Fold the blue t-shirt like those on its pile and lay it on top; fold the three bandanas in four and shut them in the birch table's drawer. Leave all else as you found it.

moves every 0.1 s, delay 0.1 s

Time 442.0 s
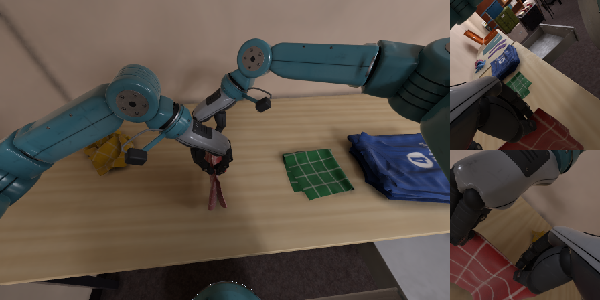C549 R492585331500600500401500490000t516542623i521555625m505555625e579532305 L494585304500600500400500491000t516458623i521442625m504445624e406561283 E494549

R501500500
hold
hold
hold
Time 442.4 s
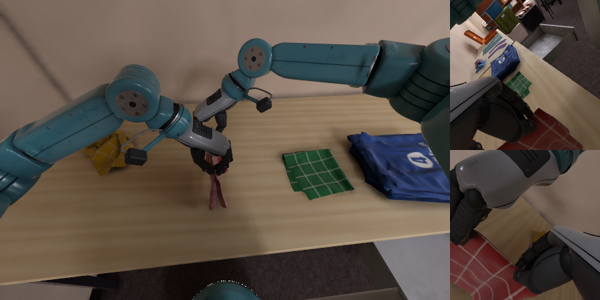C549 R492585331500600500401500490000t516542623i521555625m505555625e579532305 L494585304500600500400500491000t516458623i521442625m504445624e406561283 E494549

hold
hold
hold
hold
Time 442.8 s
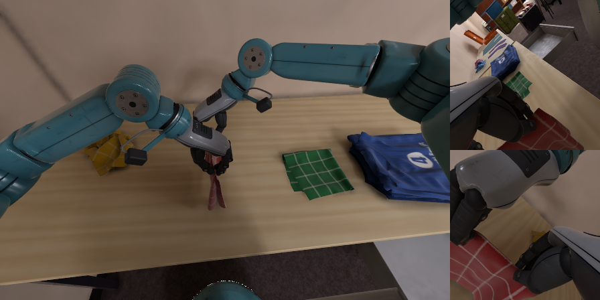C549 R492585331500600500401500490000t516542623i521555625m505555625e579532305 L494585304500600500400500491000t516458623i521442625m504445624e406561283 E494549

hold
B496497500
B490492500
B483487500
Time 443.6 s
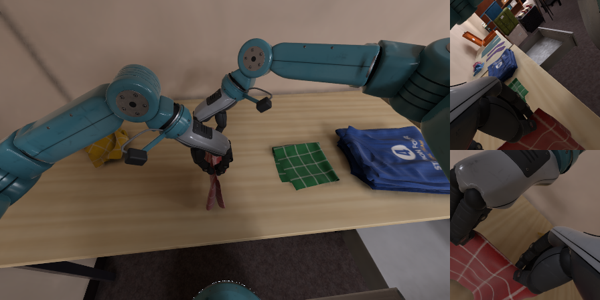C549 R492585330500600500401500490000t516542623i521555625m505555625e579532304 L494585304500600500400500491000t516458623i521442625m504445624e406561283 E494549

B454465499
B450462500
B448460500
B446458499
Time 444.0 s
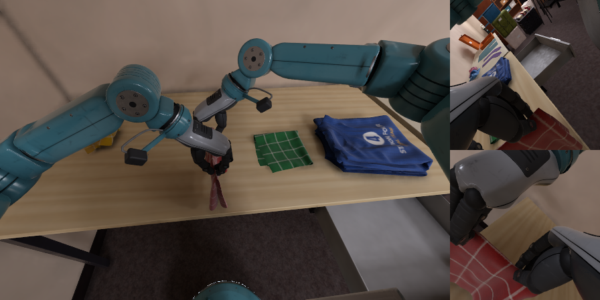C549 R492585331500600500401500490000t516542623i521555625m505555625e579532304 L494585304500600500400500491000t516458623i521442625m504445624e406561283 E494549

B445458499
B446458500
B448459500
B450461500
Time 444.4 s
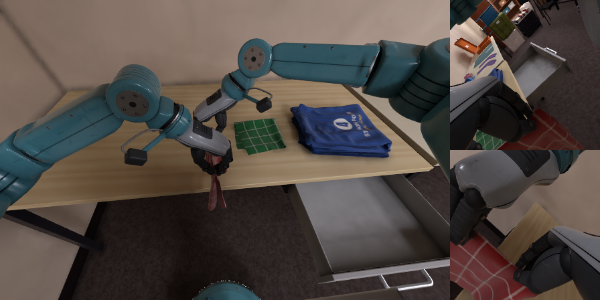C549 R492585331500600500401500490000t516542623i521555625m505555625e577532307 L494585304500600500400500491000t516458623i521442625m504445624e403561286 E494549

B453464499
B458468499
B463472500
B468476500
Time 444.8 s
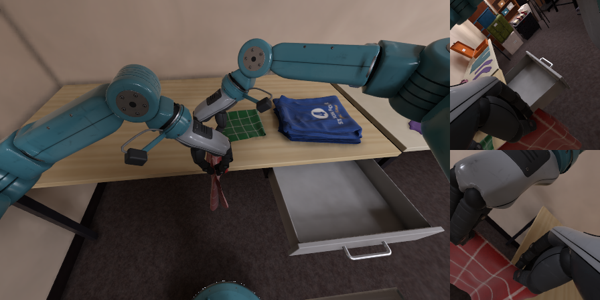C549 R492585331500600500401500490000t516542623i521555625m505555625e579532305 L494585304500600500400500491000t516458623i521442625m504445624e406561283 E494549

B475480500
B482485500
B489491500
hold
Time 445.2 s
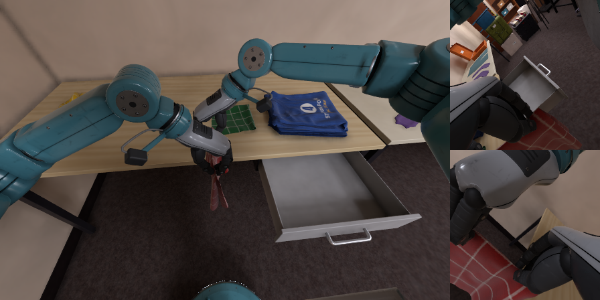C549 R492585331500600500401500490000t516542623i521555625m505555625e579532305 L494585304500600500400500491000t516458623i521442625m504445624e406561283 E494549

Li499518492 B500495500
B500487500
B500476500
B500466500
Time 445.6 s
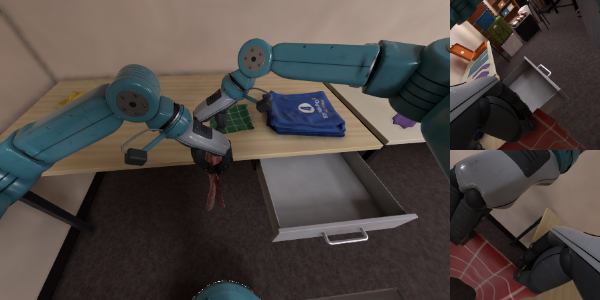C549 R492585331500600500401500490000t516542623i521555625m505555625e580532305 L494585304500600500400500491000t516458623i519442625m504445624e406561283 E494549

B500458500
B499451500
B499445500
B500440500
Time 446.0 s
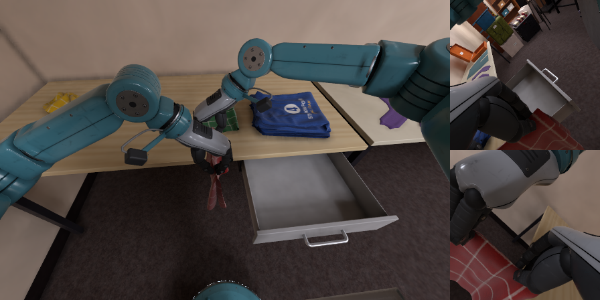C549 R492585331500600500401500490000t516542623i521555625m505555625e579532305 L494585304500600500400500491000t516458623i519442625m504445624e406561283 E494549

B500436500
B500433501
B500432501
B500432500
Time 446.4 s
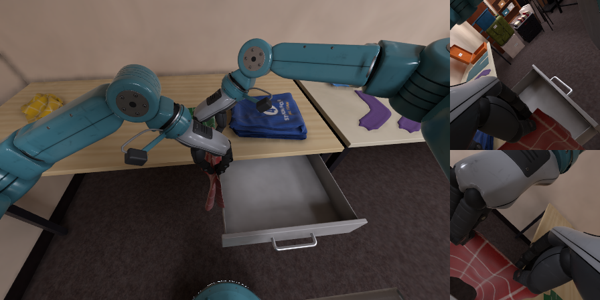C549 R492585331500600500401500490000t516542623i521555625m505555625e579532305 L494585304500600500400500491000t516458623i519442625m504445624e406561283 E494549

B500433500
B500435500
B500438500
B500443500
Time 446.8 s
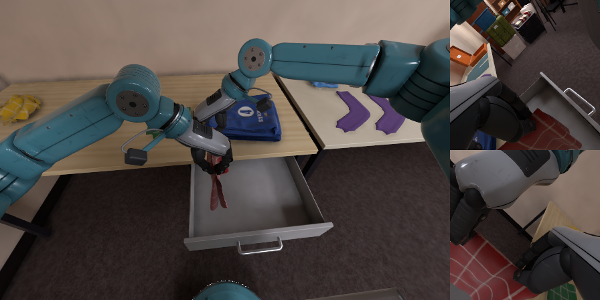C549 R492585331500600500401500490000t516542623i521555625m505555625e579532305 L494585304500600500400500491000t516458623i519442625m504445624e406561283 E494549

B500450501
B500457500
B500465500
B500473500
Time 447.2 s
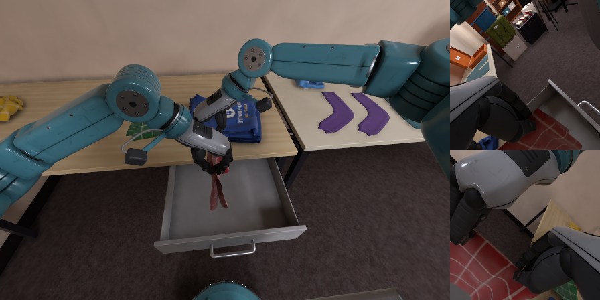C549 R491585331500600500401500490000t516542623i521555625m505555625e577532304 L494585304500600500400500491000t516458623i519442625m504445624e404561283 E494549

B500482500
B500491500
hold
hold
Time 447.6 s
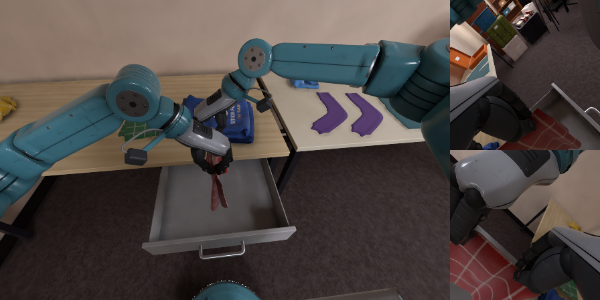C549 R492585331500600500401500490000t516542623i521555625m505555625e579532304 L494585304500600500400500491000t516458623i519442625m504445624e406561283 E494549

hold
hold
hold
hold
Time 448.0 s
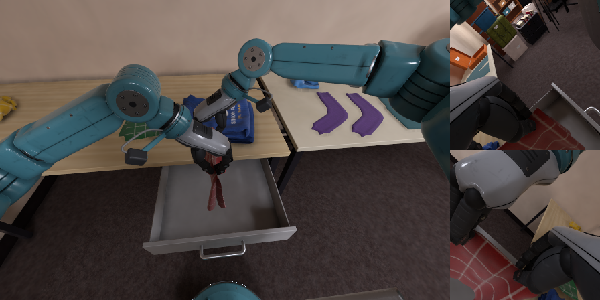C549 R492585331500600500401500490000t516542623i521555625m505555625e579532304 L494585304500600500400500491000t516458623i519442625m504445624e406561283 E494549

hold
hold
hold
R505502501 L505502501
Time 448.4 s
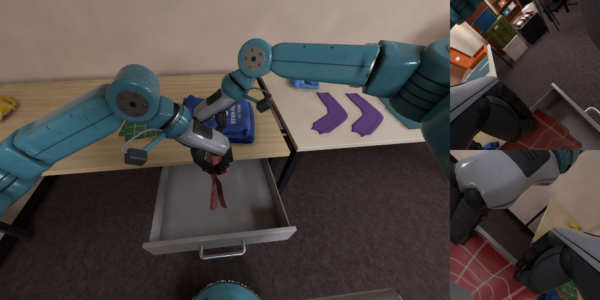C549 R492585331500600500401500490000t516542623i521555625m505555625e579532305 L494585304500600500400500491000t516458623i519442625m504445624e406561283 E494549

R511505502 L511505502
R518508503500500499500 L519508503500500499500
R523510505 L523510505
R525511505500500499500 L525511505500500498500
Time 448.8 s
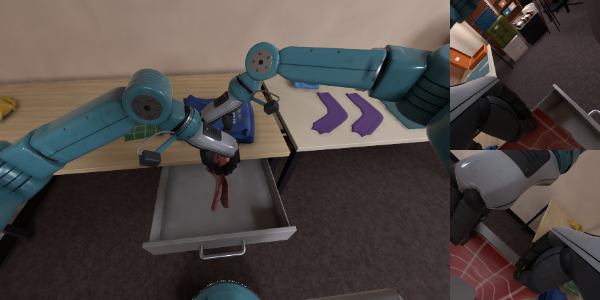C549 R498588332501600500401501490000t516542623i521555625m505555625e584534303 L501588305501600500400501491000t516458623i519442625m504445624e412563285 E494549

R526512505500500498500 L525512505
R525512505e514503495 L525512505
R525511505 L526511505501499499500
R525511505500500499500 L526511505501499498500
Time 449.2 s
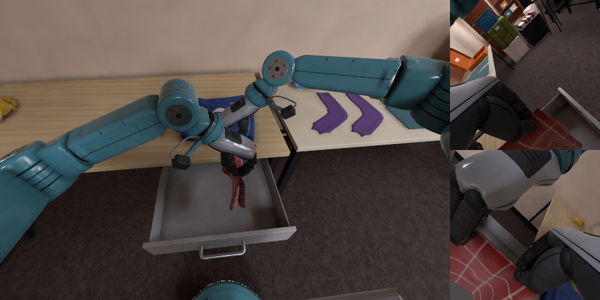C549 R509593334502600500401502490000t516542623i521555625m505555625e591536301 L512593308502600500401502490000t516458623i519442625m504445624e421565288 E494549

R526512505500500498500 L526511505
R525511506500500498500 L525511505500500498500
R524511505 L525512504
R523514504500500498500 L523514504501500498500
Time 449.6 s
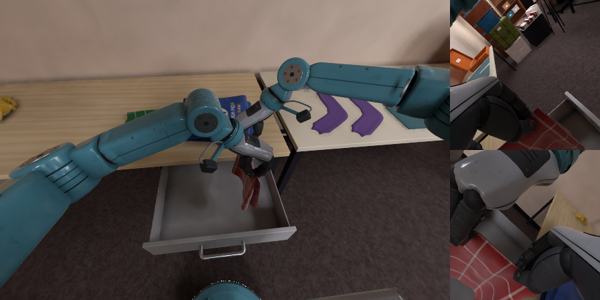C549 R521598336505600500401505490000t516542623i521555625m505555625e597539298 L524599310505600500401505490000t516458623i519442625m504445624e430568289 E494549

R522518504e509505495 L521517504
R520519504501500498500 L520519504501500498500
R519520503501500498500 L519520503500500498500
R519520503500500498500 L519521502500500498500
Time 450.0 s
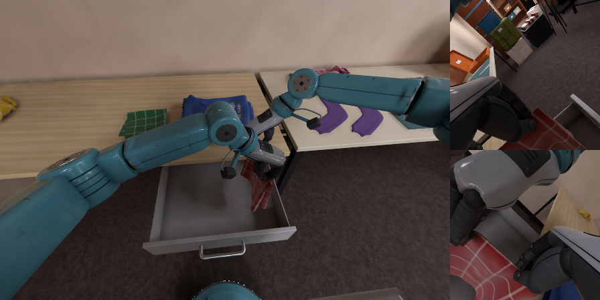C549 R528606338507600501401507490000t516542623i521555625m505555625e600542296 L531606311507600500401507490000t516458623i519442625m504445624e437572288 E494549

R520521503500500498500 L519520503501500498500
R519520503500500498500 L519520503501499498500
R518521503500500498500 L518520503500499498500e514502499
R513523502500500497500 L513523502500500497500e507501499
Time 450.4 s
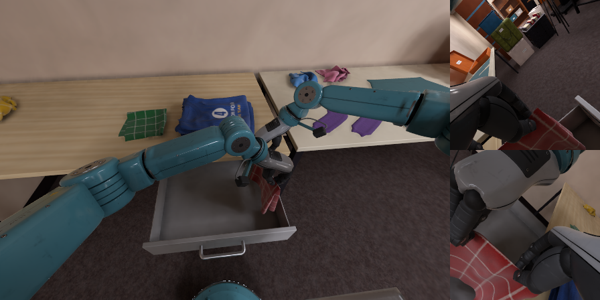C549 R536614339510600501401510490000t516542623i521555625m505555625e603546295 L539614312509600501401509490000t516458623i519442625m504445624e444575287 E494549

R505525502501500497500 L505524501501500497500e501510495
R495524500501500497500 L495524499501500497500
R487521499 L488522499500500497500
R481518498e485506508 L482519498
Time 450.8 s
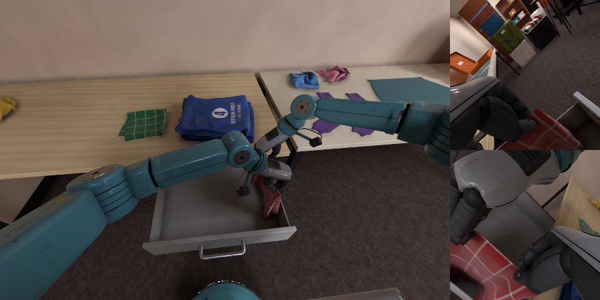C549 R536624339513599501401513490000t516542623i521555625m505555625e600550296 L539624312514599501401514490000t516458623i519442625m504445624e442579284 E494549

R479517498e483505509 L478517498
R478517498 L477517498
R478519498500500499500 L478519498
R479520498 L480520498
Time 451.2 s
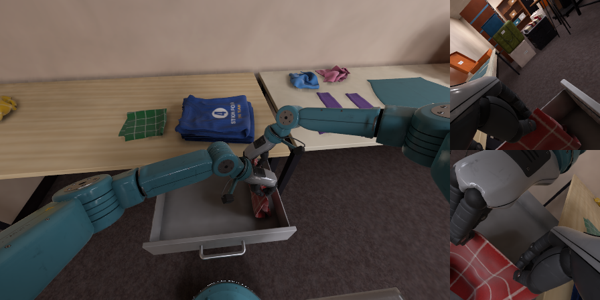C549 R527632338514599501402514490000t516542623i521555625m505555624e592553299 L529631312514599501402514490000t516458623i519442625m504445624e434583281 E494549

R480520498 L481521498
R481521498 L481521498
R481521498 L481521498
R481521498 L481521498
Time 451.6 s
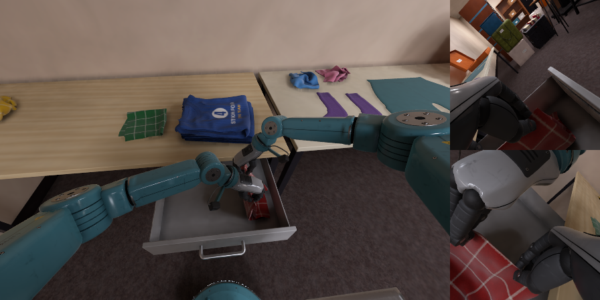C549 R519640337514599501402514490000t516542623i521555625m505555624e584559301 L521640311514599501402514490000t516458623i519442625m504445624e428587278 E494549

R481520498 L481522498500500499500
R481521498501500499500 L481522498
R481521498 L481521498
R481521498e477512500 L481521498
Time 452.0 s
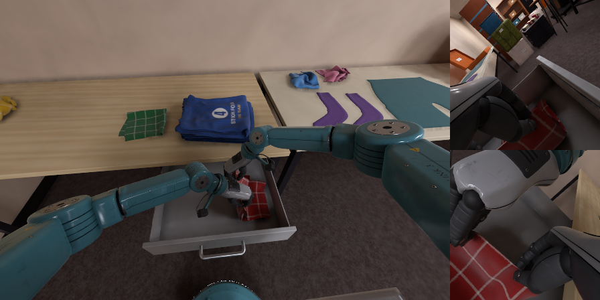C549 R510650336515599501402515490000t516542623i521555625m505555624e576565302 L513650310515599501402515490000t516458623i519442625m504445624e423590273 E494549

R481521498e476512499 L481521498
R481521499e476514498 L481521498
R482521498 L481521498
R480520498 L479520498
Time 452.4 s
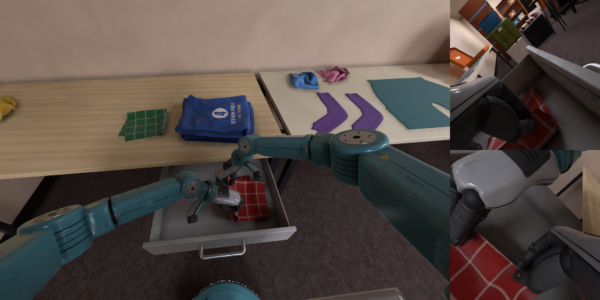C549 R503658336515599501402515490000t516542623i521555625m505555624e566571301 L505658309515599501402515490000t516458623i519442625m504445624e419593269 E494549

R479518498 L479518498
R482514498 L482514498
R487509499 L488510499
R494505500 L494505500
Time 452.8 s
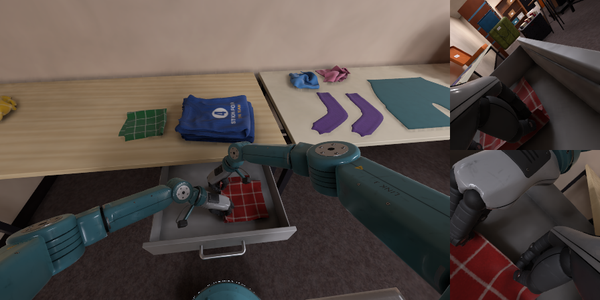C549 R496664335515599501402515490000t516542623i521555625m505555625e556576298 L498664308515599501402515490000t516458623i519442625m504445624e416595266 E494549

hold
L499500500
hold
hold
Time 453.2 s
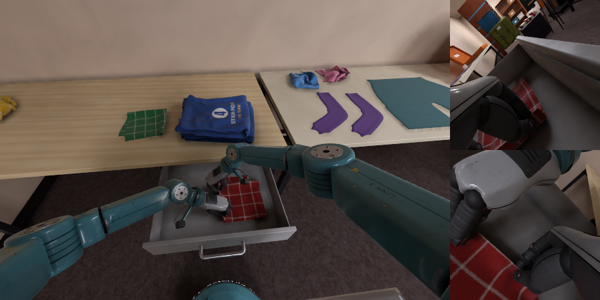C549 R495665335515599502402515490000t516542623i521555625m505555624e555576298 L497665308515599501402515490000t516458623i519442625m504445624e416595266 E494549

L501500500500500499500
hold
hold
hold
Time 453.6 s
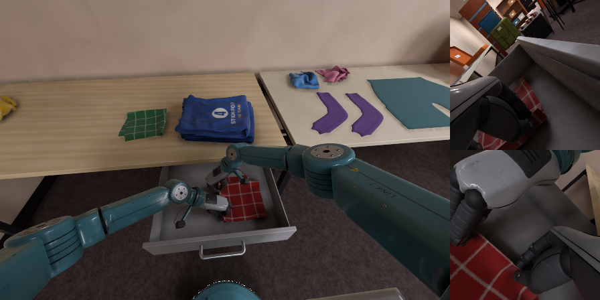C549 R495665335515599502402515490000t516542623i521555625m505555624e555576298 L498665308516599501402516490000t516458623i519442625m504445624e416595265 E494549

R499500500
Re495493503
Re493489505
Re493488505
Re494490504
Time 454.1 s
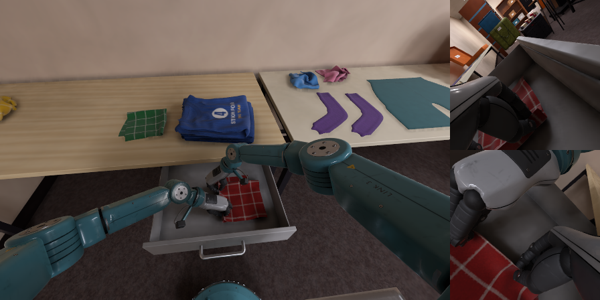C549 R495665335515599502402515490000t516542623i521555625m505555624e553573300 L498665309516599501402516490000t516458623i518442625m504445624e416595265 E494549

Re494491504 L499500500
R498500500500500499500 L498500500
R496500501500500498500 L496500500501500498500
R494500501500500496500 L493500501501500496500
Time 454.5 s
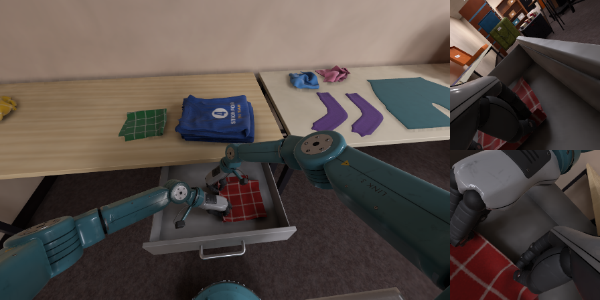C549 R494665335517599502402517490000t516542623i521555625m505555624e550571300 L497665309517599502402517490000t516458623i518442625m504445624e415595265 E494549

R492501501500500495500 L491500501501500495500
R490500501501500495500 L490500501500499495500
R490501501501500495500 L490501501500499495500
R490501501501500496500 L491502500500500496500
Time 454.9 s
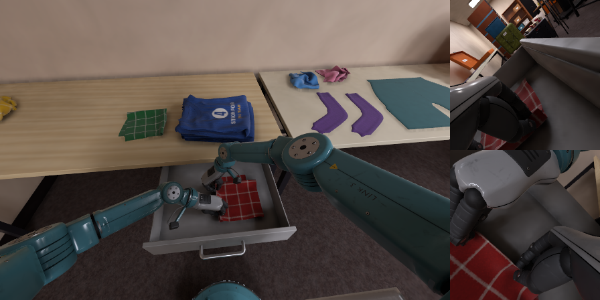C549 R491665336524597503403524490000t516542623i521555625m505555624e543571298 L493665309524597502403524490000t516458623i519442625m504445624e413597261 E494549

R490502500500500496500 L491502500501500496500e495501496
R491503501500500496500 L490502500501500496500
R490503501501500496500 L490502501500500497500
R492502501501500497500 L493502500500500497500
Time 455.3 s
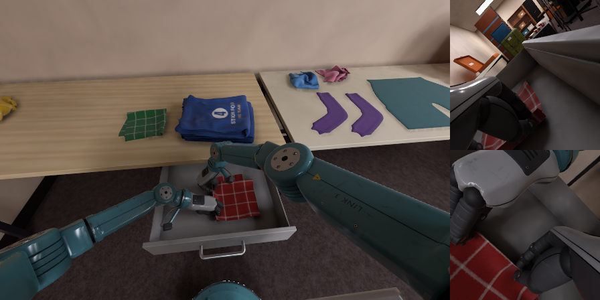C549 R487666336529596503405529490000t516542623i521555625m505555624e533575293 L489666309529596503405529490000t516457623i519442625m504444624e411597259 E494549

R495501499e470513476 L495502500
R498500498500500499500e478510481 L497502500500500499500
Re490504491
L500500500
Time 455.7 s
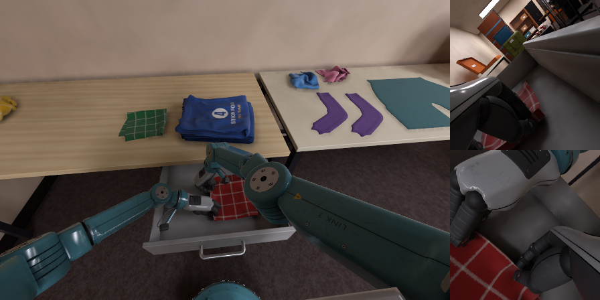C549 R486666335530595503405531490000t516542623i521555625m505555624e524579286 L488666309531595503405531490000t516457623i518442625m504444624e411598258 E494549

hold
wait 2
L500499500
R500500502 L501498500
R500499503e518491516 L502498499500500501500
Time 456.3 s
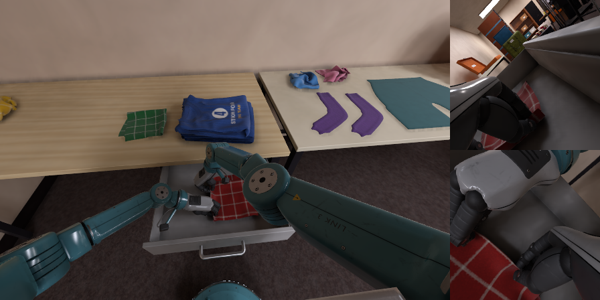C549 R486666335530595503405531490000t516542623i521555625m505555624e525578287 L488666309531595503405531490000t516457623i518442625m504445624e410598258 E494549

R503497501500500501500e530484526 L503498499
R504496498e529485523 L503497499500500501500
R505495498500500502500 L504496498
R503496498 L503496498499500501500
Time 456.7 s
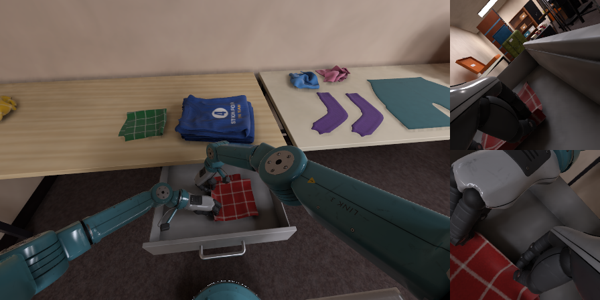C549 R486665335530595503405530490000t516542623i521555625m505555624e536573295 L489665309529596503405530490000t516457623i518442625m504445624e410597259 E494549

R503496499499500501500 L502497499
R503496500499500501500 L503496500500500501500
R503496500 L503496500
R503496500500500501500e511499504 L503496500500500501500
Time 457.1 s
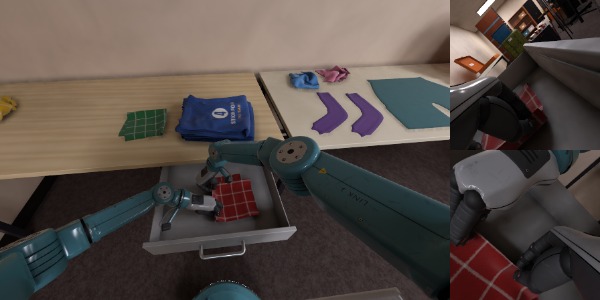C549 R488663335528596503405528490000t516542623i521555625m505555624e539571298 L491663309528596503405528490000t516457623i518442625m504445624e409596260 E494549

R503497499500500501500 L502497499
R503497499500500501500 L503496499500500501500
R502496499500500501500 L503496499500500501500
R502497500500500501500 L502497500500500501500
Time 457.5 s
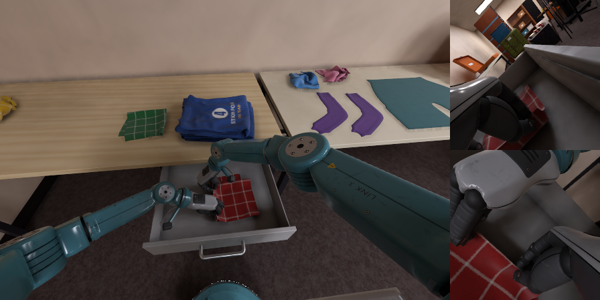C549 R489662335527596503404527490000t516542623i521555625m505555624e544570299 L492662308527596503404527490000t516457623i518442625m504445624e409595261 E494549

R502498500e507502501 L501498500
R501499500 L501499500
hold
hold
